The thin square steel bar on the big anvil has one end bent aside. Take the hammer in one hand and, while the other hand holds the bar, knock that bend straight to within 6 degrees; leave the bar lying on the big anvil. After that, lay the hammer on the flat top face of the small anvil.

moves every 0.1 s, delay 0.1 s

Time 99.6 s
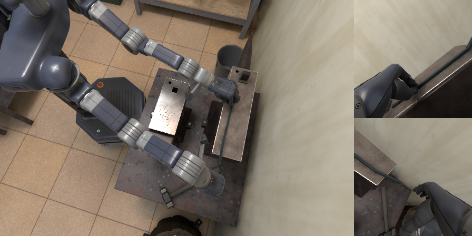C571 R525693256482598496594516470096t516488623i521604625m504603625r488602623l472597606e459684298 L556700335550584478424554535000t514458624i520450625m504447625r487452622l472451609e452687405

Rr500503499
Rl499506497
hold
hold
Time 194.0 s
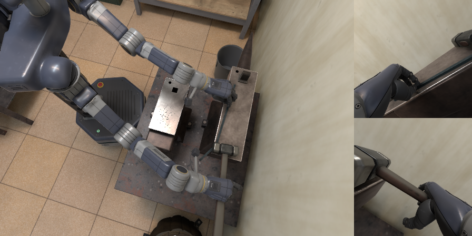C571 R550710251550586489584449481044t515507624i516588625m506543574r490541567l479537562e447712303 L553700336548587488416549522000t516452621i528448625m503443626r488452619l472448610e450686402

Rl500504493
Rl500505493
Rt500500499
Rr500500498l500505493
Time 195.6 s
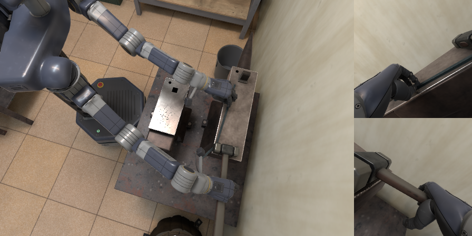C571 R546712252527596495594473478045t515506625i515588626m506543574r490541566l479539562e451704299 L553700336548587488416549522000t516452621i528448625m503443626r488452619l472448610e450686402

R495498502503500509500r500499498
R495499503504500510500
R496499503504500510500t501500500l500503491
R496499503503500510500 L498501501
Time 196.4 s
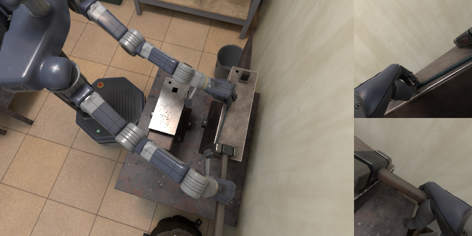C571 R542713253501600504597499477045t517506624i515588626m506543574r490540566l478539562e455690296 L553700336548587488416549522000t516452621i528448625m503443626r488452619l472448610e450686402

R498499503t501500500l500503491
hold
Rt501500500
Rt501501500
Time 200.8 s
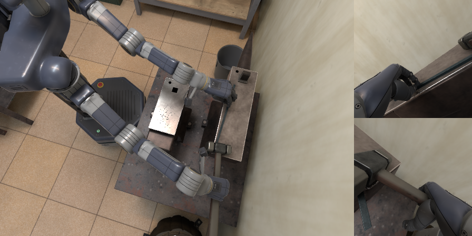C571 R537714255498600504598502479040t514502624i515571626m506543574r490540566l478539564e453694296 L553700336548587488416549522000t516452621i528448625m503443626r488452619l472448610e450686402

Ri500494500
Ri500494500
Ri500494500
R501496501i500494500
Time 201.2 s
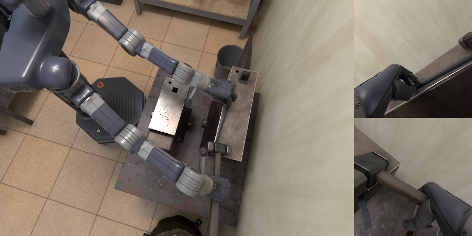C571 R536713255498600504598503478036t514502624i515564626m506543574r490540567l478539564e454693296 L553700336547587488416549522000t516452621i528448625m503443626r488452619l472448610e450686402

Ri500494500
Ri500494500
R500496501i501494500
R500494501502502500500t501502500i501493499
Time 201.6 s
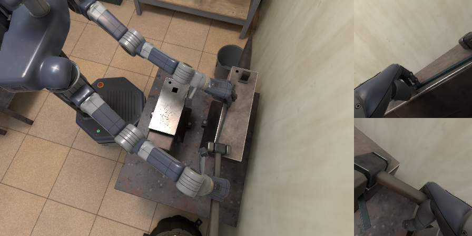C571 R537713255498600504598503478033t514502624i516556626m506543574r490540567l477539564e454693296 L553700336548587488416549522000t516452621i528448625m503443626r488452619l472448610e450686402

R499490501504502499500t502513500i502491496m500500499
R497485501507502497500t502527499i504481490m500500497r501500497
R495481500509502495500t503538494i506473483
R495479499510503493500t502533492i505478484m500500497r501500497
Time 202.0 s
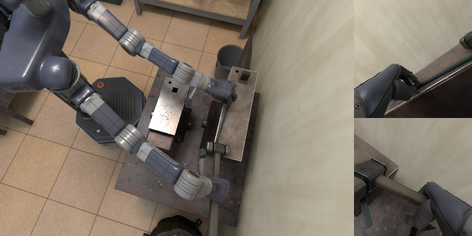C571 R536710256502599511598500478006t516520624i519539619m506543573r490539568l477538565e454693295 L553700336547587487416549522000t516452621i528448625m503443626r488452619l472448610e450686402

R494477498511503492500t502524492i502488493l502501495
R492477495512502492500t501516495i501493498m501499496
R489477490512501492500t501507498i500499501m501499496 L498501502
R483481482509500492500t501498500i500503502m501499496
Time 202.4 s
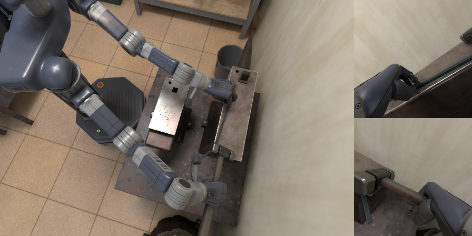C571 R534704254512597523597494476000t514529623i520536619m506544577r490539570l477537564e452693294 L553700336547587488416549522000t516452621i528448625m503443626r488452619l472448610e450686402

R476487473506500493500t501491501i499509504r500501495
R475495469504501494500t501495501
R476501470503500495500t500504500i500499500
R480512478503500496500t502521495i503485492m500499495 L498501502
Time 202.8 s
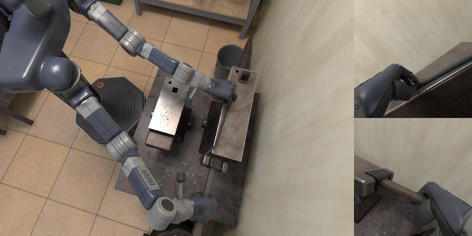C571 R525703242520594526596486476007t515522624i519543622m506544579r490539571l477537565e447691288 L553700336548587488416549522000t516452621i528448625m503443626r488452619l472448610e450686402

R483522486502500496500t503533487i506471479
R487528493t503528488
R490527496503500497500t503519493i504483488
R493519499t504510497i503491494m501500495
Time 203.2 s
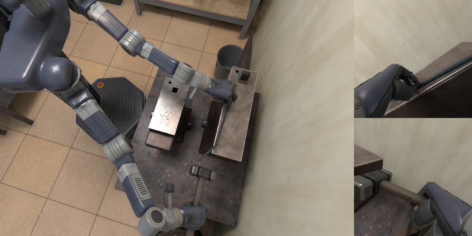C571 R519715236523594525596483477000t512531622i519536619m505543579r489539571l476537565e442697287 L553700336547587488416549522000t516452621i528448625m503443626r488452619l472448610e450686402

R494510500t503501499i501499498
R497501501503500499500t502493501i500507502
Rt501491501i500509503
R498494502t501493502i500510505
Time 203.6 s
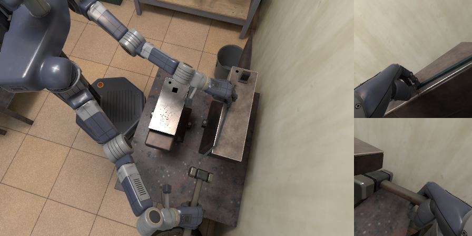C571 R518721235525594525595481477001t514526622i519541620m506543579r489539571l476537565e441701288 L553700336547587487416549522000t516452621i528448625m503443626r488452619l472448610e450686402

Rt501510498i501494498
Rt503528491i504477486
Rt504533487i505471480
Rt503521491i504479485
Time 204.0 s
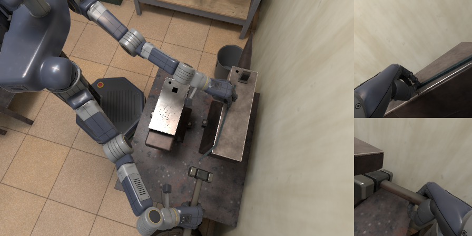C571 R518721235525594525595481477000t513532621i520539620m506543579r489539571l476537565e441701288 L553700336547587488416549522000t516452621i528448625m503443626r488452619l472448610e450686402

Rt504512496i504488492
Rt503503499i502496497
Rt503495502i501504502
Rt502490502i500509504
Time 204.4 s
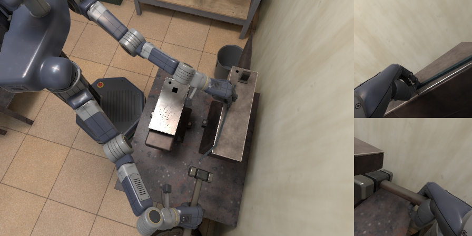C571 R518721235525594525595481477000t512530621i519538619m506543579r489539571l476537565e441701288 L553700336547587488416549522000t516452621i528448625m503443626r488452619l472448610e450686402

Ri500511505
Rt501507498i501497498
Rt503525492i504479488
Rt504533487i504471481
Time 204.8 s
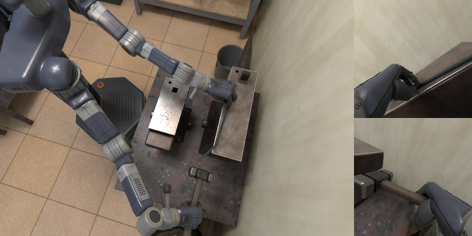C571 R518721235525594525595481477000t514528622i521542621m506543579r489539571l476537565e441701288 L553700336547587488416549522000t516452621i528448625m503443626r488452619l472448610e450686402

Rt503523491i504481487
Rt504514496i504487491
Rt505504499i503496497
Rt505490503i501507504
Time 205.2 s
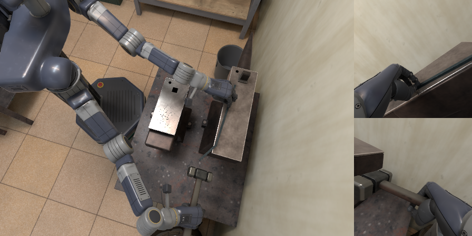C571 R518721235525594525595481477000t509537619i520533616m506543579r489539571l476537565e441701288 L553700336547587488416549522000t516452621i528448625m503443626r488452619l472448610e450686402

Rt504484504i499513506
Rt504485504i500513506
Ri499512505
Rt502510498i501494497
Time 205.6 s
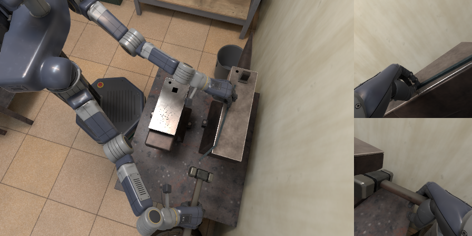C571 R518721235525594525595481477008t513522623i520546623m506543579r489539571l476537565e441701288 L553700336547587488416549522000t516452621i528448625m503443626r488452619l472448610e450686402

Rt504527491i504477487
Rt505534487i504471481
Rt504522491i504482488
Rt504513495i504487491
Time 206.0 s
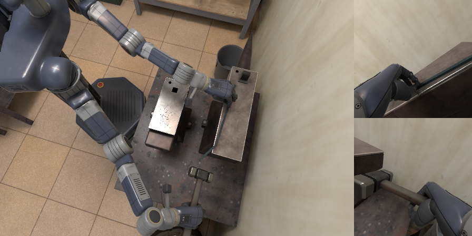C571 R518721235525594525595481477000t511533621i519536619m506543579r489539571l476537565e441701288 L553700336547587488416549522000t516452621i528448625m503443626r488452619l472448610e450686402

Rt504503499i503496497
Rt504494502i501504502
Rt503487503i500511505
Rt503489503
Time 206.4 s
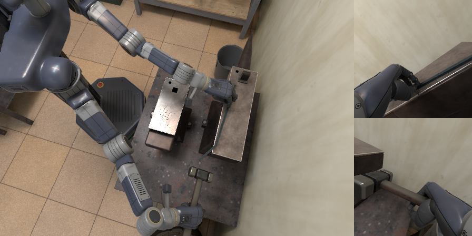C571 R518721235525594525595481477000t511530621i520538619m506543579r489539571l476537565e441701288 L553700336547587488416549522000t516452621i528448625m503443626r488452619l472448610e450686402

R498495502t502497501
R499496504503500497500t503517496i502488494
R500497506503500495500t504532489i505474484
R501498508502500493500t504530488i506474483
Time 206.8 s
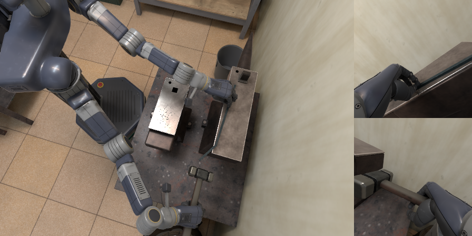C571 R518721236527593524595479477000t514530622i519540620m506543579r489539571l476537565e441702289 L553700336547587488416549522000t516452621i528448625m503443626r488452619l472448610e450686402

R502498512502500491500t504520492i505484489
R503498518502499491500t504511496i504490493
R504497521502499493500t503502499i502498498
R505495523503500495500t502493502i500509504
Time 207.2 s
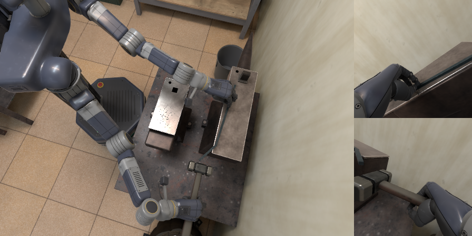C571 R521722242537590522592467479000t512531621i519537619m506543579r489539571l476537565e440711294 L553700336547587488416549522000t516452621i528448625m503443626r488452619l472448610e450686402

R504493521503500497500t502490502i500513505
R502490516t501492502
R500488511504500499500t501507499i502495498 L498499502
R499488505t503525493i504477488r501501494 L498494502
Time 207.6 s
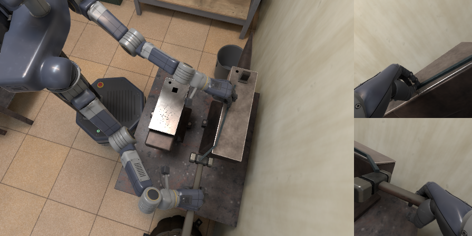C571 R523721250540589521591464479009t514522623i519549624m506543579r489539571l476537565e440716300 L553700336547587487416549522000t516452621i528448625m503443626r488452619l472448610e450686402

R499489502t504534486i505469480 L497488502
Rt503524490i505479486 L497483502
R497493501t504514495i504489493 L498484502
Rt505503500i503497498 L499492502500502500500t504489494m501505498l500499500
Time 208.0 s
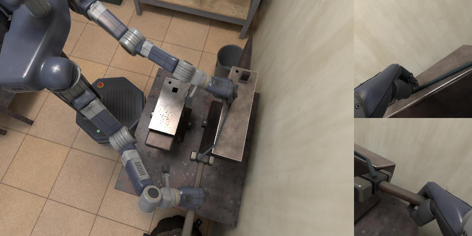C571 R523719250541589521591464479000t510540618i521530615m506543579r490539571l476537565e440716301 L553696336547587488416549523000t515438614i524457621m504451622r488452619l472448610e450684402

R498494500t503487505i500510506 L500497502499504499500t503492496i496507497m501503499r500499500
R500491500503500498500t503480506i498520510m500501494 L501499503499506499500t502505503i497499500m500497501r500494501l500494500
R502487500503500497500i500515508 L502499503500506499500t500524508i498487502m500488502r499487502l500491500
R503486500i500515507 L502497502500506499500t500531510i499482503r500490501l500490500
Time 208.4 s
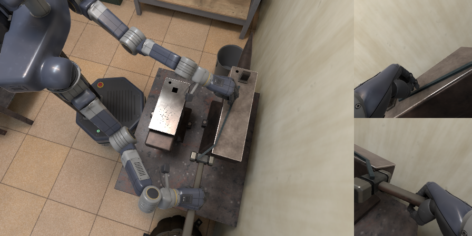C571 R524718250542588520590462480000t510529622i520541621m506542579r490538571l476537565e440716300 L554695336547587484418549528000t515439615i523454623m504450622r488449620l472444609e451684403

R503485499504499499500t502506498i501495497 L502497502499506499500t500532510i500484503r500490501
R504486499t503525492i504479488 L502498502499506499500t500532512i502482504m500488504r500493501l500494500
R506487499t505533486i505471480 L501499503499506499500t499532511
R507488499t504524490i505480486 L501498503499505499500t499532510m500488504
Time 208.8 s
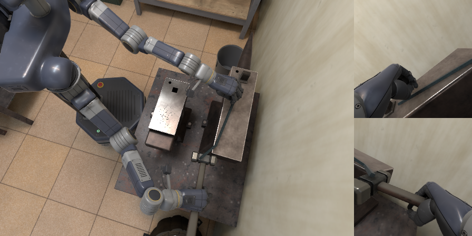C571 R527714249543588521590461481000t512532621i519538619m506542579r490538571l476537565e442713299 L556695336546586479421550535000t514441614i522451621m504447622r488436622l472434610e452683404

R507488499t504514495i504489493 L500498502500503499500t499525510i502489506m500495504r500506500l501505500
R507489499t505500501i502500500 Lt498525509i503490506m500497503r500506500
R506490499t503486505i500511507 Li503489506
R507490498t502480506i499517509 L498498502
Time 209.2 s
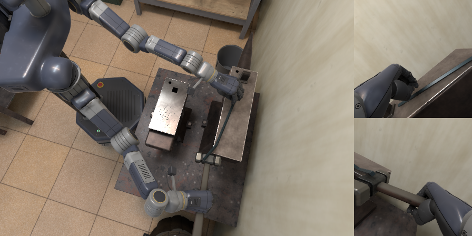C571 R531712248543588521590461481000t510540618i521529614m506542579r490538571l476537565e444709297 L557695336546586478423551538000t514444615i523451623m504446624r488440622l473438610e453683405

R508491498 Lt497522507
R507492498i502517508 Lt499510503
R504493499t502499500i500504502 Li499500500
R500493500503501499500t503518495i502486493 Lt501500501
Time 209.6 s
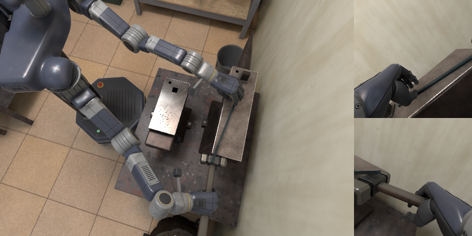C571 R535711247543588521590461481007t512522624i520547623m505542579r490538571l476537565e446705296 L557695336546586478423551538010t512466623i525440627m504442625r488441622l473439610e453683405

R498493501t504531489i504471483 Lt501499501i498501499
Rt504529488i506474482 Lt502499501
Rt504520492i505484489 Li498500499
Rt505509498i503495497
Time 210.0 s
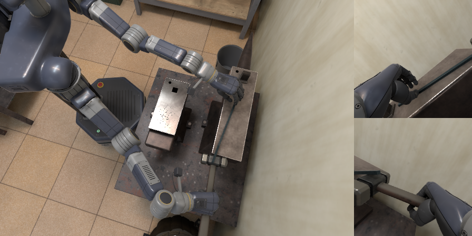C571 R536710247544588520589460480000t510541618i521528614m505542579r490538571l476537565e447705296 L557695336546586478423551538009t514466624i523441626m504442625r488441622l473439610e453683405

Rt503490504i500508505 Li499500500
Rt505504499i503496497m501501494 Lt501499500
Rt506514494i504488491 Li499501500
hold
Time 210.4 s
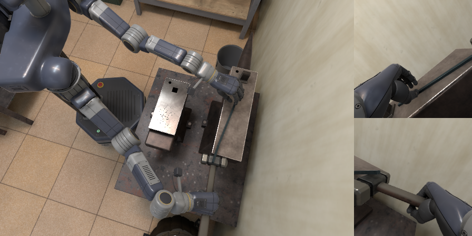C571 R536710247544588520589460480000t511543618i521527613m506542579r490538571l476537565e446705296 L557695336546586478423551538009t515465624i521441626m504442625r488441622l473439610e453683405

Rt505510496i503491493 L495497503
Ri503491492 L492496504
Rt505507498i503490492 L490496504
Ri502491493 L490496504
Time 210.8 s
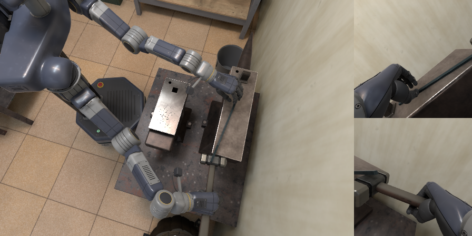C571 R536710247544588520589460480000t512546616i522525612m506542579r490538571l476537565e446705296 L556694337546586478423551538008t515465624i521442626m504442625r488441622l473439610e452685405

Rt505509497 L493496503
hold
Rt504510496i502490492 L497498502
hold
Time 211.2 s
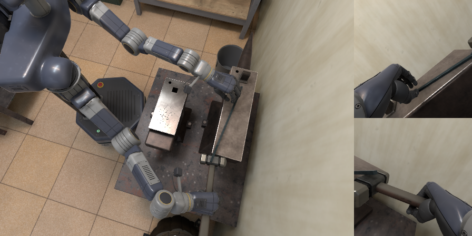C571 R535710247544588520589460480000t512545617i522526613m506542579r490538571l476537565e446706296 L554694337546586478423551538008t515465624i521442626m504442625r488441622l473439610e452688405

Rt504509497
Lt500505501i500495500m500495500r500495500l500495500
Lt500514501i500486500m500486500r500487500l501491500
Lt500521500i500479500m500481500r500482500l499482500
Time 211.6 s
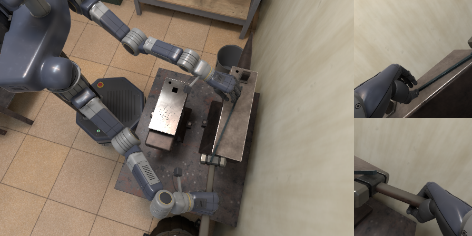C571 R535710247544588520589460480000t512545617i521526613m506542579r490538571l476537565e446706296 L554694337546586478423551538014t515468625i521439626m504439625r488438622l473436610e451688405

Lt500525499i500476499m500480500r500478500l498475499
Lt500526499i500475499m500478500r500475500l499475496
Lt500525499i500475499m500476501r500476500l500478493
Ri503489491 Lt500518499i500482499m500479500r500483499
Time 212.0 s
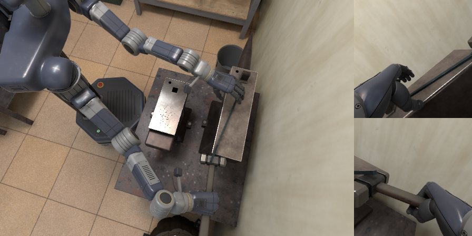C571 R535710247544588520589460480000t512545617i521526613m506542579r490538571l476537565e446706296 L554693337546586478423551538075t515499625i521407626m504411626r488408622l472406607e451688405

Lr500491499
Lr500495500l500497499
Rt504510497i504489491 Lr500497500
Rt503509497i503488490m500501494
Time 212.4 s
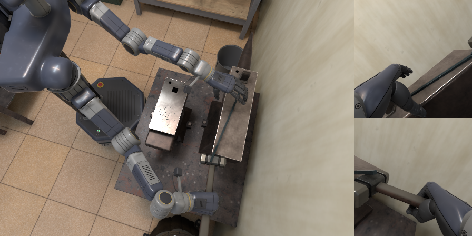C571 R535710247544588520589460480000t512545617i522526613m506541579r490538571l476537565e446706296 L554693337546586478423551538096t515512623i521394624m504394626r487394622l472396602e451688405

hold
hold
R497493501 L499500505500500501500
R497492501 L501502510501500503500
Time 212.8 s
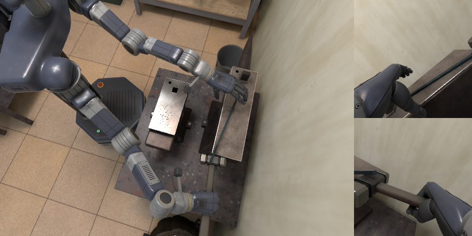C571 R535710247544588520589460480000t511545617i521526613m506541578r490538571l476537565e446706296 L554694337546586478423551538096t515512623i521394624m504394626r487393622l472397603e451688405

R498491501 L504506516502498505500
L506509521503497506500
L506511523503497507500
L505512521503498506500
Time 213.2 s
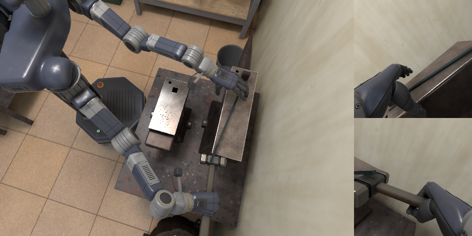C571 R536709247544588520589460480000t511545617i522526613m506541578r490538571l476537565e447705296 L556698344539590482418543538096t515512623i521394624m504394626r487393622l472397603e453686407

L502513514502499504500
L499513508501499502500
L497512504
L497510502
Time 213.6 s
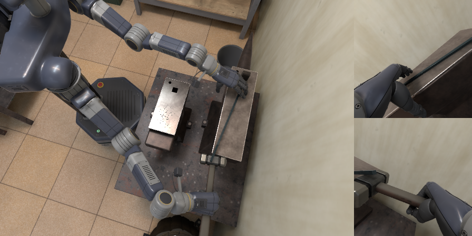C571 R536710247544588520589460480000t512545617i522526613m506541578r490538571l476537565e447705296 L558704349534593485415537537096t515512623i521394624m504394626r487393622l472397603e455686409

R500494501t503508498 L495505502
R503494500 L492500504
R505494499 L490498504
R504491499506500501500 L490499504
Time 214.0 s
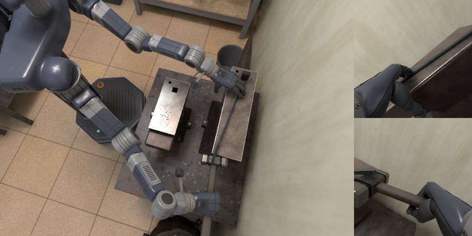C571 R537710246544588520589460480000t511544617i522526613m506541578r490538571l476537565e447704296 L556706350535593485415537537096t515512623i521394624m504394626r487393622l472397603e454690409

R505490499 L490498503
R505492498 L490498503
R505494499505500500500 L490499504
R505494499 L491499504
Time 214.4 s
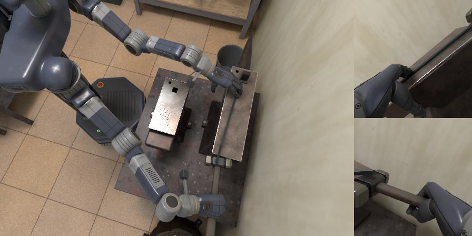C571 R541709245543588521590461480000t511544617i522525613m506541578r490538571l476537565e449699294 L553706351535593485415537537096t515512623i521393624m504394626r487393622l472397603e452695410

R505493499 L491498503i501501500
R504494500 L492498503i501502501
R501493501 L494499503
hold
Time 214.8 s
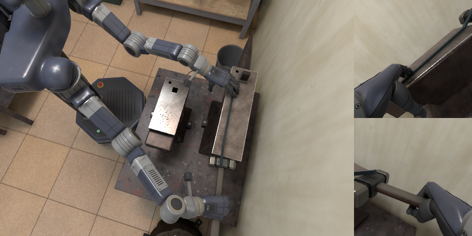C571 R544709244543587522590460480000t511544617i522525613m506541578r490538571l476537565e450695293 L550706351535593485415538537096t515512623i521393624m504394626r487393622l472397603e450699410

hold
Li500503501
R497494502505501501500
R497494502506501501500
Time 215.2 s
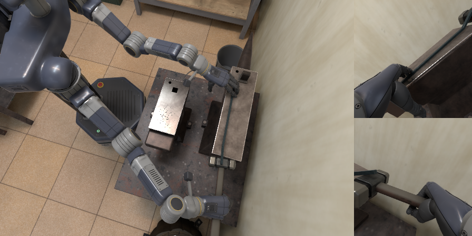C571 R544709244543587522590460480000t511544617i522525612m506541578r490538571l476537565e450695293 L550706351535593485415538537096t515512623i521394624m504394626r487393622l472397603e450699411

hold
R497494501505500500500
hold
Li500503501
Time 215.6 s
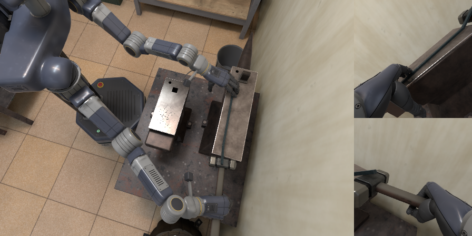C571 R544709244543587523590461479000t511544617i522525612m506541578r490538571l476537565e450695293 L550706351535593485415538537096t515512623i521394624m504394626r487393622l472397603e450699411

R497493502t502509497
hold
hold
hold
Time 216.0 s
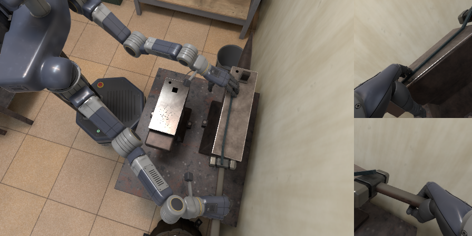C571 R544709244543587523590461479000t511544617i522525612m506541578r490538571l476537565e450695293 L550706351535593485415538537096t515512623i521394624m504394626r487393622l472397603e450699411

hold
Li500503500
Li499504501
Li499504501
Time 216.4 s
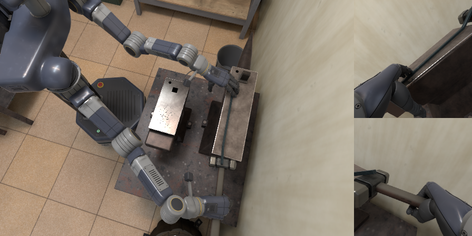C571 R544709244543587523590461479000t511544617i522525612m506541578r490538571l476537565e450695293 L550707351535593485415538537096t515512623i521396624m504394626r487393622l472397603e450699411

Li500505501
Li500506501m501500499
Ri502490492 Li500507502
hold
